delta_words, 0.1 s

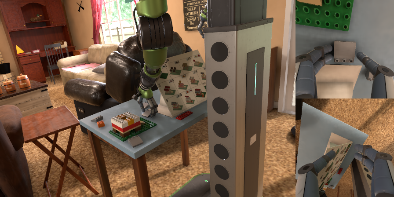R 358 120 1366, 0 100 0, 94 0 -33, 42, tips 0 -30 145, 12 30 146, -12 29 147. L -55 442 1057, 1 100 10, -66 -7 75, 55, tips 0 36 146, 12 -37 147, -12 -35 147. Base. Camera 462, -4 33 94, 99 13 0

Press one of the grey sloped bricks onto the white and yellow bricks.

R right 0 open 1t500500500i500499501m500500500 L right 0 tipaway 0 close 26t500490500i500511500m500510500 B500500500
